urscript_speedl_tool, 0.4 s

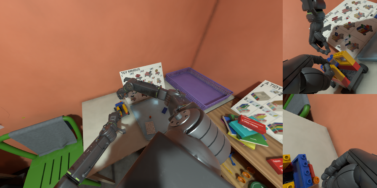R -164 567 541, -3 100 5, -94 -4 35, 0, tips 12 35 104, 20 45 106, 5 46 105, -8 34 53, -18 33 48. L -171 605 381, -3 88 48, 5 48 -88, 0, tips 28 -66 79, 24 -92 102, 4 -34 54, -8 -32 49, -18 -31 46. Base. Head -50 44. Camera 1427, 0 69 72, 100 0 0

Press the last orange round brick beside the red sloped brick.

speedl(in_tool([0.015, -0.146, -0.042, -0.39, -0.44, -0.25]), a=5) # right
rq_move(143) # right
set_thumb([0.000, -0.027, -0.001]) # right
set_index([-0.002, 0.028, -0.004]) # right
set_middle([0.000, 0.026, -0.002]) # right
set_ring([0.000, 0.000, 0.005]) # right
set_little([0.000, 0.000, 0.000]) # right
speedl(in_tool([0.001, 0.000, -0.001, 0.00, 0.00, 0.00]), a=5) # left
rq_move(255) # left
set_thumb([0.000, 0.000, 0.000]) # left
set_index([0.000, 0.000, 0.000]) # left
set_middle([0.000, 0.000, 0.000]) # left
set_ring([0.000, 0.000, 0.000]) # left
set_little([0.000, 0.000, 0.000]) # left
set_base([0.000, 0.000, 0.000])
set_head([0.00, 0.00])
